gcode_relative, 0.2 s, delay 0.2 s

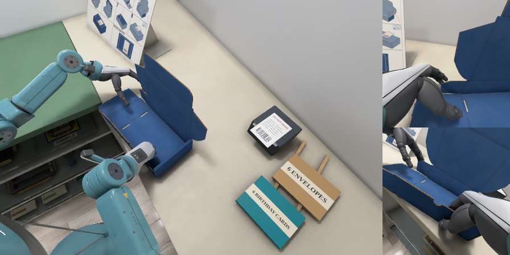R 472 -1 18, 4 27 -96, 99 -10 1, 0, tips 15 37 124, 20 49 124, 3 49 123. L 620 180 52, -2 -71 -71, -99 -9 12, 78, tips 15 0 125, 21 -93 126, 4 -93 125. Base. Camera 371 -274 644, 40 31 -86, 64 -76 2

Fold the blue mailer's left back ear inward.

T1 G91 G1 X0.3 Y0.1 Z-0.3 A0.0 B0.0 C0.0 S0.6
T2 G91 G1 X-25.0 Y-11.5 Z-1.6 A5.5 B0.7 C3.0 S77.9
